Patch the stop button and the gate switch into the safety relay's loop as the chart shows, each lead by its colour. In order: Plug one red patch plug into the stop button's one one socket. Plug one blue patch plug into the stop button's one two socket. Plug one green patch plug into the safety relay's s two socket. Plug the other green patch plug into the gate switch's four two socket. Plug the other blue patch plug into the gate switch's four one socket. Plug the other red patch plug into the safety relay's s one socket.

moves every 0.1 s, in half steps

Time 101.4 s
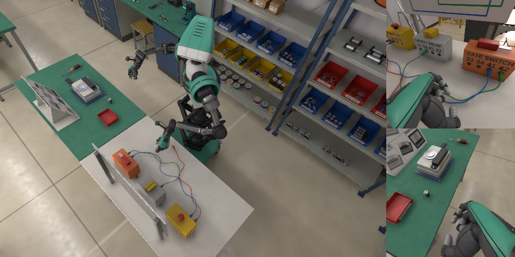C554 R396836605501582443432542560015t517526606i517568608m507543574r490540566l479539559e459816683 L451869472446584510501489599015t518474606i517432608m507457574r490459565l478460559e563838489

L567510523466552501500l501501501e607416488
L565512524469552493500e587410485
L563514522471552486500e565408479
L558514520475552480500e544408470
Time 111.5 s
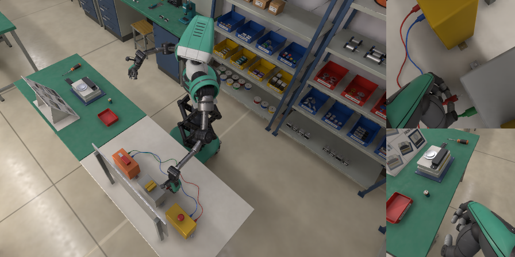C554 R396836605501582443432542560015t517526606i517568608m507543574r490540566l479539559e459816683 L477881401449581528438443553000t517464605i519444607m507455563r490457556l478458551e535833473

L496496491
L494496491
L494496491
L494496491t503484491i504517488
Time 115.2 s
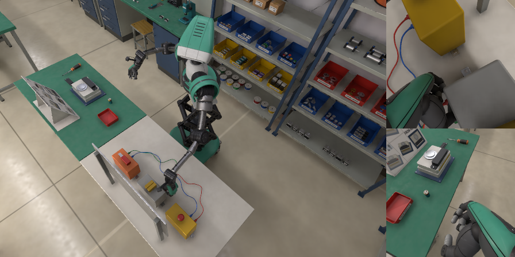C554 R396836605501582443432542560015t517526606i517568608m507543574r490540566l479539559e459816683 L473880395448581527437443553000t518465606i519444607m507455563r490457556l478458551e528828470

Lt500501500i500499500
L503496503t500501500i500499500
L514482507t500503501i500498500
L527462513t500503500i500498499
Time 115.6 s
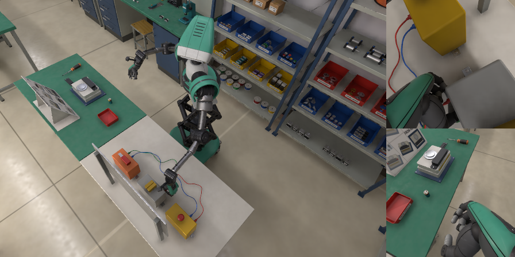C554 R396836605501582443432542560015t517526606i517568608m507543574r490540566l479539559e459816683 L473880395448581527437443553003t518466606i518441608m507455563r490457556l478458551e529829470

L540440529499502503500t499508500i498491499m500501504r500502504l500502502
L543430549499506503500t499506501m500501506r500501503l501503503
L511438571497516503500t499504500i499493500r500502507l501502505e555522525
L470448587495524504500m500500506
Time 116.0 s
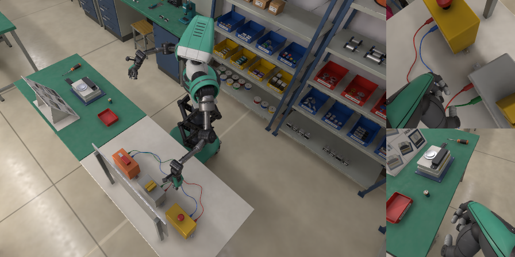C554 R396836605501582443432542560015t517526606i517568608m507543574r490540566l479539559e459816683 L480866406448581528441443557014t517474607i517432607m507456568r490458560l479461554e541833474

L448454596494530507500m500500505r500500504
L440456597494532507500m500500505r500500502l500500502
L440458597494532507500t500501500r500500502
L440458597495530509500l500500502e514494497
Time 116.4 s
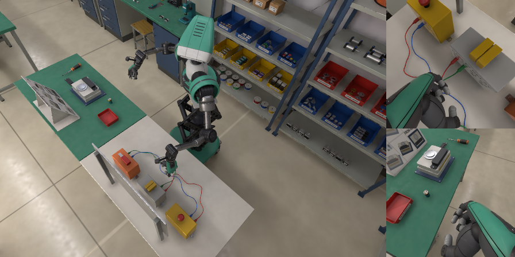C554 R396836605501582443432542560015t517526606i517568608m507543574r490540566l479539559e459816683 L468857427452581534458445572015t517474606i517432607m507456574r490459564l479461557e542838479

L440458597493530509500r500500502l500500502e534468471
L440460599494532507500r500501501e526458462
L438462600494532507500e503466469
L436462599495532509500e488468470
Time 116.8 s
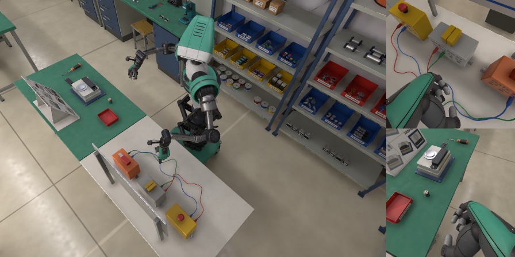C554 R396836605501582443432542560015t517526606i517568608m507543574r490540566l479539559e459816683 L455849448456581539477448582015t517475606i517432607m507456574r490460566l478461559e547831473

L437464601495532509500e476478477
L439466602495534509500
L437466602493534509500
L437466601493532509500
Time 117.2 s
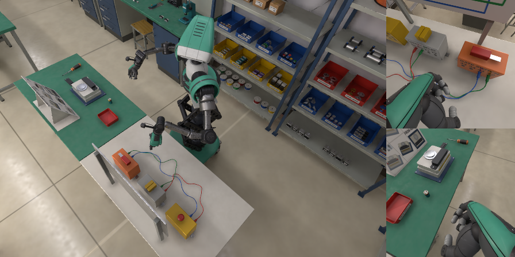C554 R396836605501582443432542560015t517526606i517568608m507543574r490540566l479539559e459816683 L443842469462581544500452588015t517475606i517432607m507456574r490460566l479461559e539828469

L440468597495530509500
L445472589494528507500
L457478571496522506500
L470484549498516505500
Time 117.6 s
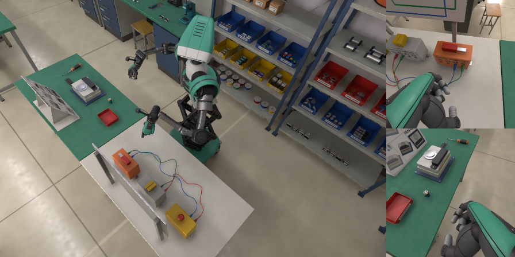C554 R396836605501582443432542560015t517526606i517568608m507543574r490540566l479539559e459816683 L432837487468582547518457588015t517475606i517432607m507456574r490460566l479461559e525828470

L484492526
L495496509
hold
hold
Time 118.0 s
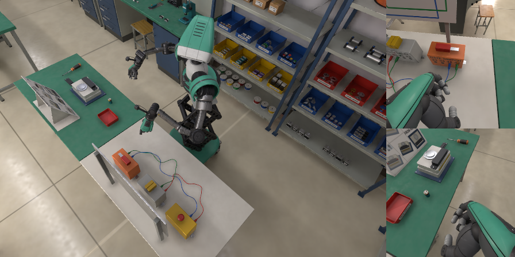C554 R396836605501582443432542560015t517526606i517568608m507543574r490540566l479539559e459816683 L430836491469582548522457588015t517475606i517432607m507456574r490460566l479461559e523829471

hold
hold
hold
hold
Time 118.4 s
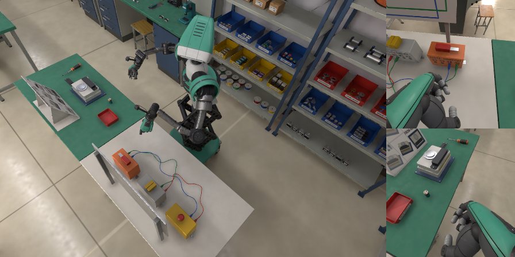C554 R396836605501582443432542560015t517526606i517568608m507543574r490540566l479539559e459816683 L430836491468582548522457588015t517475606i517432607m507456574r490460566l479461559e523829471

hold
hold
hold
hold
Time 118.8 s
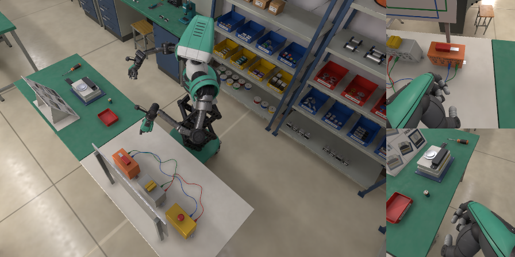C554 R396836605501582443432542560015t517526606i517568608m507543574r490540566l479539559e459816683 L430836491468582548522457588015t517475606i517432607m507456574r490460566l479461559e523829471

done
